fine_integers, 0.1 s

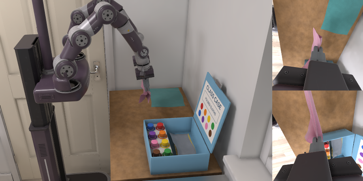R 463 -86 248, 14 -1 -99, 99 0 14, 2. L 465 86 251, 15 0 -99, 99 1 15, 2. Base. Camera 284 -1448 1009, 8 87 -49, 100 -9 -1
46345,-8571,24845,21437,21451,1476,228,46455,8633,25083,21343,21453,1579,195,0,0,0

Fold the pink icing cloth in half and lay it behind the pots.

46632,-9167,24673,21481,21479,1492,520,46738,8090,24998,21401,21495,1638,0,2465,-3723,17
